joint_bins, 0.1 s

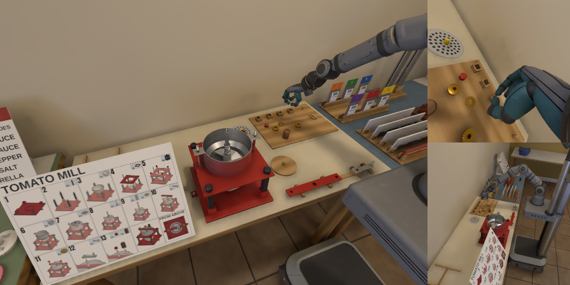R joints 12 45 18 89 3 12 -26, 610 66 904, 0 0 -100, 94 35 0, 0, tips 15 28 91, 15 46 92, 5 37 62. Torso joints 590. Base. Camera -20 595 1409, 71 -19 -68, -31 -95 -6

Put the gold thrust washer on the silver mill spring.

128 128 128 128 128 128 128 1 128 130 128 128 128 128 128 128 128 128 128 128 128
